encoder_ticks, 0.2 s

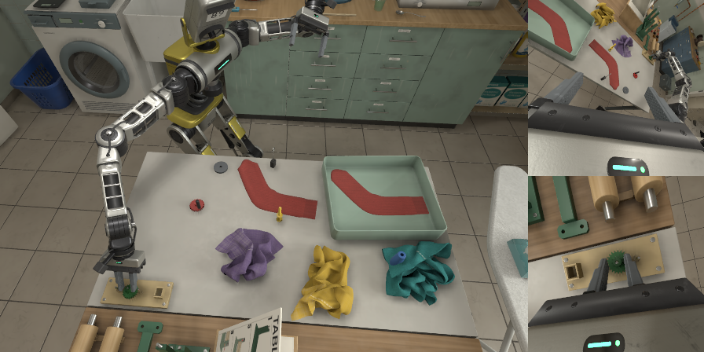R joints 82 97 -97 56 -97 52 32, 273 -819 855, 20 -46 -86, -91 -40 1, 28. L joints 88 41 -38 102 -70 85 26, 420 87 1202, 21 -79 -57, -74 -52 43, 110. Torso joints 337. Base. Camera 798 -898 1835, -30 53 -80, 87 48 -1
2986,3152,945,2691,943,2639,2407,28,3052,2519,1617,3207,1250,3018,2344,110,337,0,0,2048

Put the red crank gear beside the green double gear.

2995,3207,1009,2797,879,2709,2450,28,3052,2519,1617,3207,1250,3018,2344,110,337,0,0,2048
